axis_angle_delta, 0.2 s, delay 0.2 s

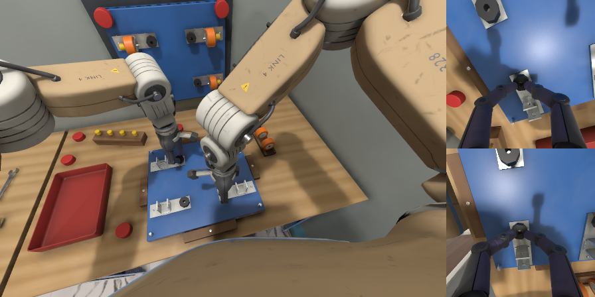R 273 -64 62, 1 0 -100, 99 -16 1, 13, tips 0 -16 146, 0 14 145. L 432 59 61, 1 0 -100, -94 34 -1, 11, tips 0 15 145, 0 -13 145. Base. Camera 90 -18 545, 56 -14 -81, -25 -97 0

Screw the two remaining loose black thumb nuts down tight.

right position: -0.2 -0.1 -0.7; rotation: 0.00 0.01 -1.00 56.7; gripper: 1.2; thumb: 0.0 0.1 0.0; index: 0.0 0.1 0.2
left position: -0.2 0.0 -0.7; rotation: 0.01 0.00 -1.00 57.1; gripper: 1.3; thumb: 0.0 -0.1 0.0; index: 0.0 -0.2 0.3
base: 0.0 0.0 0.0
